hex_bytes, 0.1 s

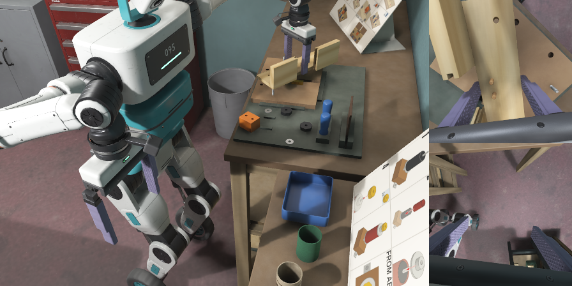R -206 606 512, 0 100 0, -49 0 -87, 128. L 245 763 1296, 1 100 0, -52 0 85, 79. Base. Camera 1707, -5 65 76, 100 7 0

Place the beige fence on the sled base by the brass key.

80080080080080080000083184E8028038016A0752800800800
